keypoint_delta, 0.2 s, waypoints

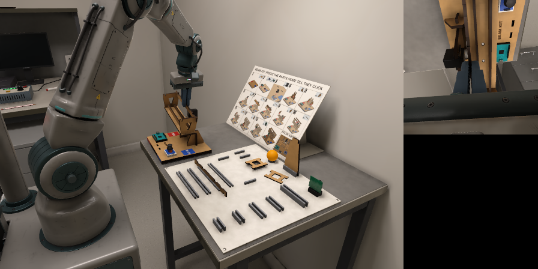R -64 320 956, -8 98 19, -91 0 -41, 3. Base. Camera 1370, 0 43 90, 100 1 0

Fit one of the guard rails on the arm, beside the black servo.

R500505501496500498504500502 B500500500
